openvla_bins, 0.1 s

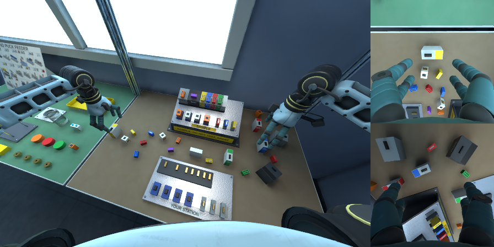R 328 33 482, -4 63 77, -56 63 -54, 112, tips 19 -66 131, 19 66 131, -19 66 131, -19 -66 131. L -344 -8 570, 0 62 78, 28 -75 60, 72, tips 19 44 131, 19 -44 131, -19 -44 131, -19 43 131. Base. Camera 552, 0 -62 -78

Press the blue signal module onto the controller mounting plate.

130 131 134 129 121 117 255 128 128 128 128 128 128 128 128 128 128 128 128 128 128 128 128 128 128 165 128 128 128 128 128 128 128 128 128 128 128 128 128 128 128
